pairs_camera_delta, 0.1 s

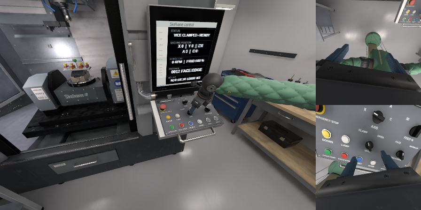R 226 20 649, -9 58 81, 72 -52 46, 71. L -280 -234 151, 0 83 55, 100 -3 4, 110. Base. Head -3 33. Camera 757, 0 -83 -55

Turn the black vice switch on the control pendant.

R: position x=+9 y=-5 z=-47 rotation rx=-0.5 ry=+0.0 rz=+0.0 grip=+39 | L: position x=+0 y=+0 z=+0 rotation rx=+0.0 ry=+0.0 rz=+0.0 | base forward=+0 left=+0 turn_left=+0.0 | head pan=-0.1 tilt=+0.0
